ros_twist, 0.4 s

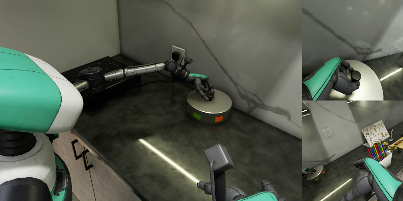R 453 -220 1170, 22 77 -59, 95 -31 -5, 96, tips 15 -12 123, 21 106 124, 4 106 125, -13 107 122, -28 104 102. L 736 327 957, 25 -68 -69, -94 -34 -1, 12, tips 20 -26 124, 19 -61 125, 7 -45 62, -10 -43 56, -22 -41 51. Base. Camera 223 -429 1552, 25 78 -58, 95 -30 1

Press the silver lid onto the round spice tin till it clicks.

right_twist: {linear: {x: 0.000, y: 0.000, z: 0.000}, angular: {x: 0.00, y: 0.00, z: 0.00}}
right_gripper: {position: 0.096}
right_thumb: {thumb_x: 0.000, thumb_y: 0.000, thumb_z: 0.000}
right_index: {index_x: 0.000, index_y: 0.000, index_z: 0.000}
right_middle: {middle_x: 0.000, middle_y: 0.000, middle_z: 0.000}
right_ring: {ring_x: 0.000, ring_y: 0.000, ring_z: 0.000}
right_little: {little_x: 0.000, little_y: 0.000, little_z: 0.000}
left_twist: {linear: {x: -0.001, y: 0.000, z: 0.016}, angular: {x: 0.00, y: 0.00, z: 0.00}}
left_gripper: {position: 0.024}
left_thumb: {thumb_x: -0.005, thumb_y: 0.026, thumb_z: 0.001}
left_index: {index_x: -0.002, index_y: -0.030, index_z: 0.000}
left_middle: {middle_x: 0.000, middle_y: 0.003, middle_z: 0.010}
left_ring: {ring_x: 0.001, ring_y: 0.004, ring_z: 0.009}
left_little: {little_x: -0.001, little_y: 0.000, little_z: 0.005}
cmd_vel: {linear: {x: 0.000, y: 0.000}, angular: {z: 0.000}}
